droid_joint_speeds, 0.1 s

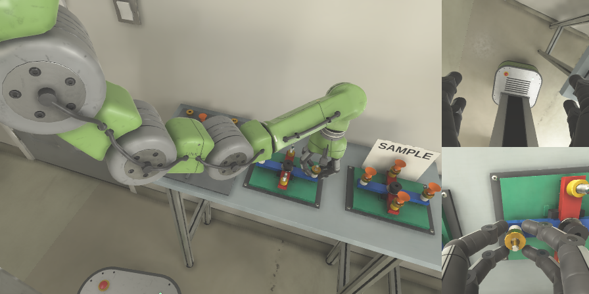R joints 55 24 24 50 139 121 6, 385 -630 70, 1 0 -100, 22 98 0, 16, tips 19 -16 147, 18 16 147, -18 16 147, -18 -16 146. L joints -17 -34 83 65 118 151 -125, 416 94 168, 0 0 -100, 17 -98 0, 126, tips 18 74 147, 18 -74 147, -18 -74 147, -18 74 147. Torso joints 817. Base. Camera -157 -431 721, 67 10 -74, 15 -99 0

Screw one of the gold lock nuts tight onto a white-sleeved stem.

[-0.01, -0.05, 0.19, -0.19, 0.03, -0.04, -2.01, 0.88, 0.000, 0.000, 0.000, 0.000, 0.000, 0.000, 0.000, 0.000, 0.000, 0.000, 0.000, 0.000, 0.00, 0.00, 0.00, 0.00, 0.00, 0.00, 0.00, 0.00, 0.000, 0.000, 0.000, 0.000, 0.000, 0.000, 0.000, 0.000, 0.000, 0.000, 0.000, 0.000, 0.000, 0.000, 0.000, 0.00]
